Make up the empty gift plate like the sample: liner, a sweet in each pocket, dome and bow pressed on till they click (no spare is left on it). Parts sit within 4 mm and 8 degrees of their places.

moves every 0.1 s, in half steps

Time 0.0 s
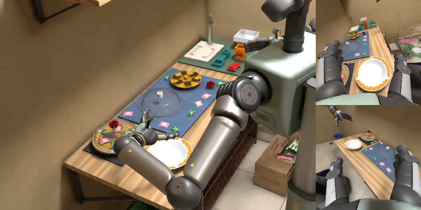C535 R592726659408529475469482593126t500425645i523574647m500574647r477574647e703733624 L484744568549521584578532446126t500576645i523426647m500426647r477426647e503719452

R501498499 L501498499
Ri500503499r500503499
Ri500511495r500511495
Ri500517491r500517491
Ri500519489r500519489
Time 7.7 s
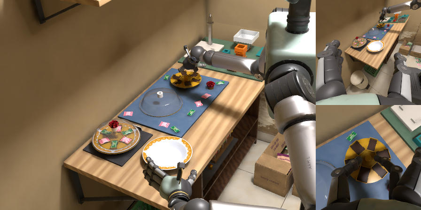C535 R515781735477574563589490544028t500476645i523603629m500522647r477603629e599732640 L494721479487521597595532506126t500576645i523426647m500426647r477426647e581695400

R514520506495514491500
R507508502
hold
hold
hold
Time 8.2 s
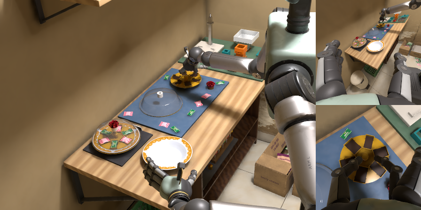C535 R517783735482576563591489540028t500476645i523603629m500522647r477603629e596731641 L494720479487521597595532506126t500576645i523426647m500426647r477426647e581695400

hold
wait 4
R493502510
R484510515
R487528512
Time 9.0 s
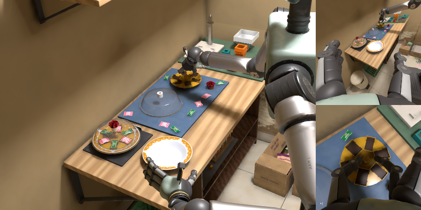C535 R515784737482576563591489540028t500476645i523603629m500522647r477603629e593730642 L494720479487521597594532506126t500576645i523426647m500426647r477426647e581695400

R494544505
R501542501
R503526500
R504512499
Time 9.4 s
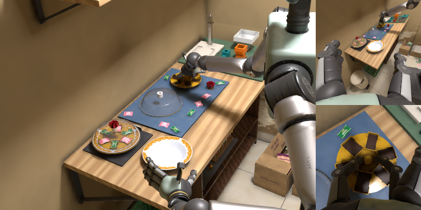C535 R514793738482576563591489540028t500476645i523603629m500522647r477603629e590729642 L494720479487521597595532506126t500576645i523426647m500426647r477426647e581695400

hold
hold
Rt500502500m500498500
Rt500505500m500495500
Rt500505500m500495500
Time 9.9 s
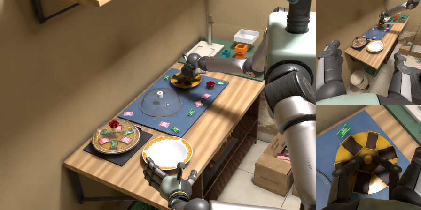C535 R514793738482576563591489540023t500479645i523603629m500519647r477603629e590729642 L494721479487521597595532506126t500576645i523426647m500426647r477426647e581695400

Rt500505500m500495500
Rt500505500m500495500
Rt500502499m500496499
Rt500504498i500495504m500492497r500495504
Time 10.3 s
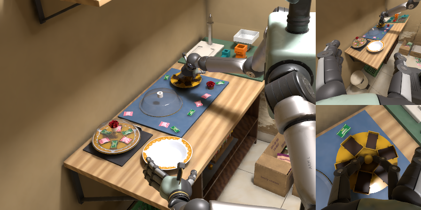C535 R514793738481576563591489540019t500481645i523603629m500517647r477603629e590729642 L494720479487521597595532506126t500576645i523426647m500426647r477426647e581695400

Ri500494505r500494505
Rt500506498i500494505m500492497r500494505
Ri500494505r500494505
Ri500494505r500494505
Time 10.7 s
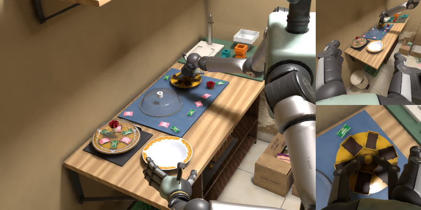C535 R514793738482576563591489540018t500481645i523595635m500516647r477595635e590729642 L494720479487521597595532506126t500576645i523426647m500426647r477426647e581695400

Ri500493505r500493505
hold
R501496499i500498501r500498501
R501480499i500498501r500498501
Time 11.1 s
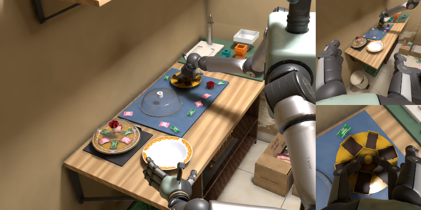C535 R514792738482576563591489540017t500481645i523589639m500516647r477589639e590729642 L494720479487521597595532506126t500576645i523426647m500426647r477426647e581695400

R500460494e514500506
R497440473500494500500i500497501r500497501e531508498
R493430446500486500500e542518483
R487442413499478501500e549526467
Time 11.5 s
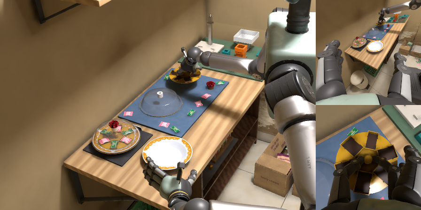C535 R512780729477576561588489547017t500481645i523586640m500516647r477586640e596731640 L494720479487521597595532506126t500576645i523426647m500426647r477426647e581696400

R483460392499472501500e551528458
R484480381499468499500e547526453
R481488378500468500500e544524453
R480494376500468500500e540520454
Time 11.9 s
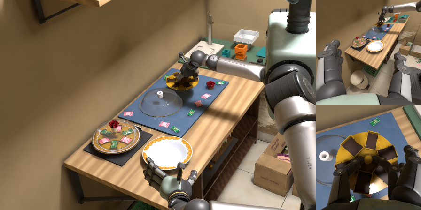C535 R508775703464576554575489565017t500481645i523586640m500516647r477586640e608737631 L494721479487521597595532506126t500576645i523426647m500426647r477426647e581695399

R482498379500468500500e537516457
R482500376500468500500e535512461
R482502376499468501500e532508467
R482500379497468500500e526506472
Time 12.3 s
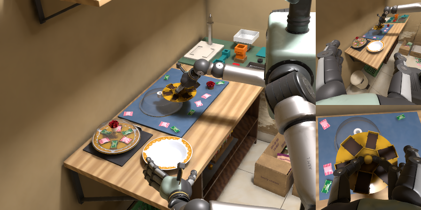C535 R503775676452576544557488582017t500481645i523586640m500516647r477586640e616739623 L494720479487521597595532506126t500576645i523426647m500426647r477426647e581695400

R481500381499470499500
R481500381500470500500
R482502379499468501500
R484500381499468501500e512502489
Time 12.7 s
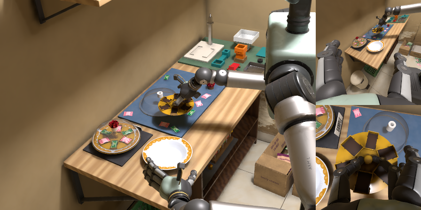C535 R499775649443576532536489592017t500481645i523586640m500516647r477586640e620740619 L494721479487521597595532506126t500576645i523426647m500426647r477426647e580695399

R481500378500468500500e507500499
R482500382500468500500e499500499
R481500381499468501500e493502496
R481504378499468501500e485504495
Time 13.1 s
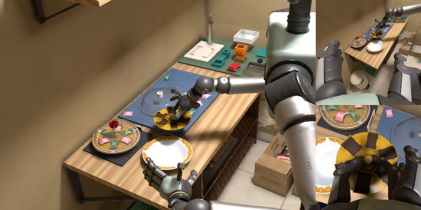C535 R494775622437576518514488598017t500481645i523586640m500516647r477586640e621740619 L494721479487521597595532506126t500576645i523426647m500426647r477426647e580695399

R481506378500468500500e478506494
R482512382499470499500e475506491
R482522385499470499500e472508488
R487536402499476501500e475508488
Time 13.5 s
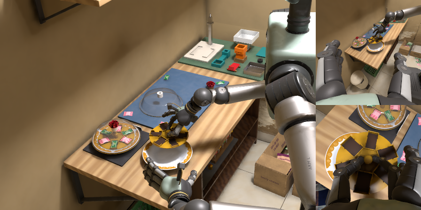C535 R489779596435576503491488599017t500481645i523586640m500516647r477586640e615741618 L494721479487521597595532506126t500576645i523426647m500426647r477426647e580695399

R491546423499482501500e479506489
R496544457500490500500
R500532486
R503520497
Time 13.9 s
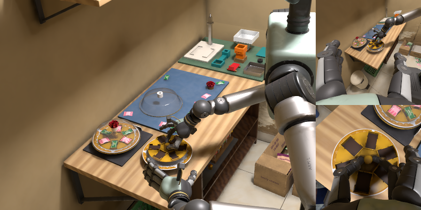C535 R488788587435576500486488598017t500481645i523586640m500516647r477586640e612742617 L494721479487521597595532506126t500576645i523426647m500426647r477426647e581695400

hold
hold
hold
hold
R503498503
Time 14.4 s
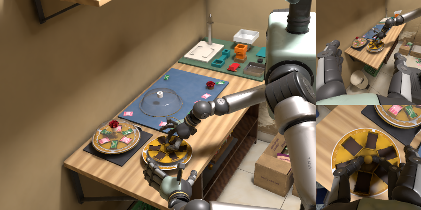C535 R488788587435576499485488598017t500481645i523586640m500516647r477586640e612742616 L494721479487521597595532506126t500576645i523426647m500426647r477426647e581695400

R504498504
hold
hold
hold
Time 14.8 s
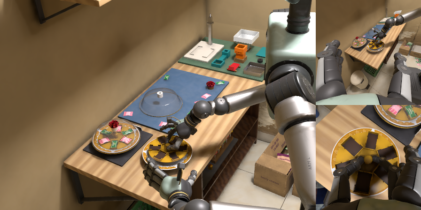C535 R488788588435576499485488598017t500481645i523586640m500516647r477586640e612742616 L494721479487521597595532506126t500576645i523426647m500426647r477426647e581695400

R497510500
R494520500
R497522500
R500518500t500504499m500494498
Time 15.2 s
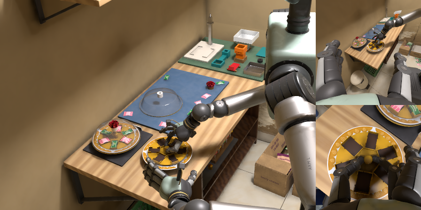C535 R487792587435576499485488598017t500481645i523586640m500516647r477586640e611742616 L494721479487521597595532506126t500576645i523426647m500426647r477426647e581695400

R500512500t500501500m500498500
Rt500499500m500501500
hold
Rt500499500m500501500
Rt500499500
Rt500496500m500503500
hold
Rt500498500i500504498m500503500r500504498
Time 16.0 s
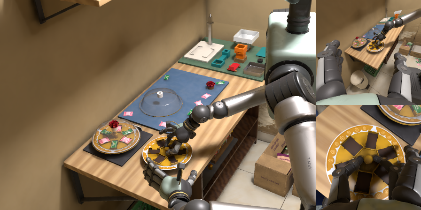C535 R487793587435576499485488598025t500477645i523586640m500520647r477586640e611742615 L494721479487521597595532506126t500576645i523426647m500426647r477426647e581695400

Ri500509495r500509495
Ri500512492r500512492
Ri500510492r500510492
Ri500507494r500507494
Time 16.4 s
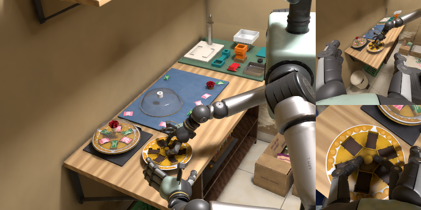C535 R487793587435576499485488598027t500477645i523597633m500522647r477597633e611742615 L494721479487521597595532506126t500576645i523426647m500426647r477426647e581695400

Ri500505496r500505496
hold
R504496502
R504488502
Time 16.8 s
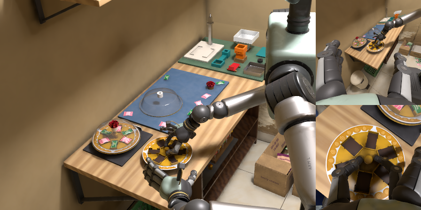C535 R487793587435576499485488598027t500477645i523602629m500522647r477602629e611742615 L494721479487521597595532506126t500576645i523426647m500426647r477426647e581695400

R501476501
R501462501
R501454501
R501460501e497500506
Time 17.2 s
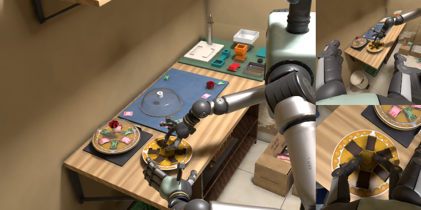C535 R487787587435576499485488598027t500477645i523602629m500522647r477602629e611742615 L494721479487521597595532506126t500576645i523426647m500426647r477426647e581695400

R501470501e497500506
R501484501e497500503
hold
R503498500
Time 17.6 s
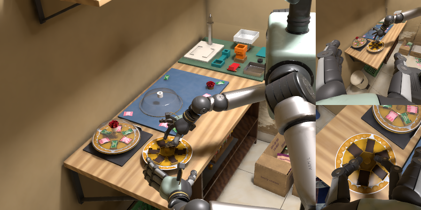C535 R487782587435576499486488598027t500477645i523602629m500522647r477602629e611742616 L494721479487521597595532506126t500576645i523426647m500426647r477426647e581696400

hold
hold
Rt500492503m500507502
Rt500475505m500524504
Rt500462503m500541502
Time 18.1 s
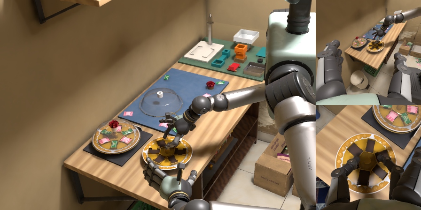C535 R487782587435576499485488598055t500464649i523602629m500536651r477602629e611742616 L494721479487521597595532506126t500576645i523426647m500426647r477426647e581696400

Rt500458498m500543497
Rt500469496m500530495
Rt500483496
Rt500490497
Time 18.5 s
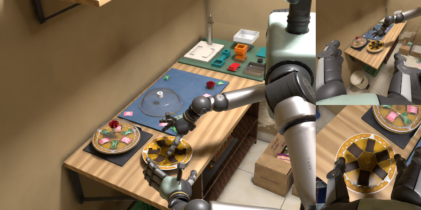C535 R487782587435576499485488598126t500429647i523602629m500573647r477602629e611742616 L494721479487521597595532506126t500576645i523426647m500426647r477426647e581696400

hold
R503496503t500498498m500499499
R505482509t500503499m500495500
R511470520503502500500t500507499m500492500
